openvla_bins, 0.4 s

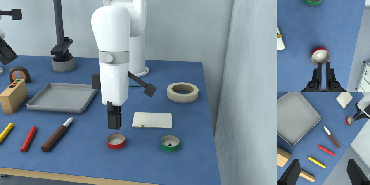R -360 -95 715, 51 78 35, 53 4 -85, 89. L -63 69 683, -2 97 23, -16 22 -96, 8. Camera 454, -2 -89 -46

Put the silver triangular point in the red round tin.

128 128 128 128 128 128 255 130 80 133 83 128 131 141
